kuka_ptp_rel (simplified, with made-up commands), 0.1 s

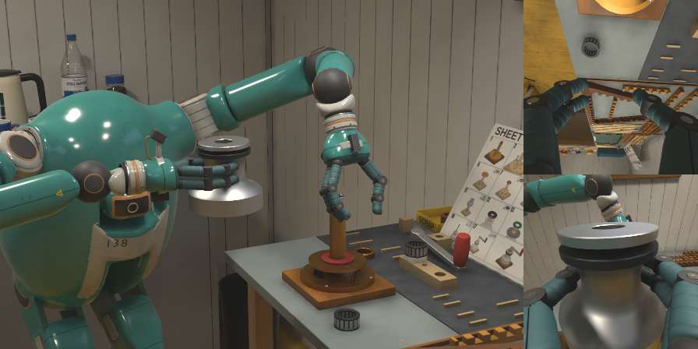R joints 74 77 -37 131 81 -11 100, 480 -22 282, 38 93 -1, 93 -38 1, 64, tips 0 -41 145, 12 40 146, -12 40 146. L joints 134 68 -94 91 -82 67 124, 640 165 199, 42 -13 -90, 31 95 1, 53, tips 0 36 146, 12 -35 147, -12 -34 146. Torso joints 390. Base. Camera 1582 -924 659, -72 65 -26, 67 74 -2

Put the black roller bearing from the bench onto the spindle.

R: GRIP(49.5)
L: PTP_REL {A1 -1.31, A2 -3.00, A3 -0.27, A4 -1.74, A5 -1.48, A6 -1.59, A7 0.89}
L: GRIP(53.2)
